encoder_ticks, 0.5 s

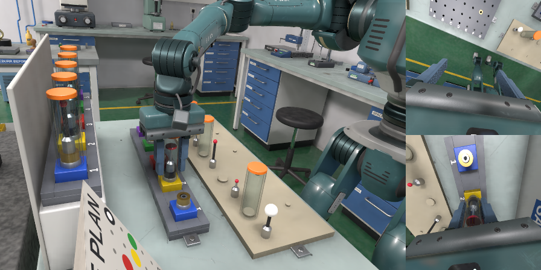R joints 88 17 -106 58 -82 75 134, 583 -129 917, 0 0 -100, 100 -7 0, 34. L joints -25 131 40 116 126 -81 46, 367 251 1160, 0 0 -100, 0 -100 0, 110. Torso joints 439. Base. Camera 794 304 1213, -49 -76 -42, -86 51 8
3051,2243,838,2709,1113,2899,3576,34,1765,3535,2508,3373,3485,1123,2577,110,439,0,0,2048

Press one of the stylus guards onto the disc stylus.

3065,2253,840,2732,1115,2909,3588,30,1766,3536,2509,3371,3487,1121,2576,110,438,0,0,2048
